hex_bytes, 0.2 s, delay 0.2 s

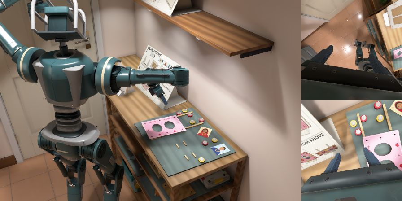R 61 962 1455, 41 90 15, 34 0 -94, 70. L -635 556 1644, 0 100 0, 95 0 -30, 110. Base. Camera 1879, -1 55 83, 100 1 0

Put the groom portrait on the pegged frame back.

92D9F58B77FC7487FE53A800800800800800800000800800800
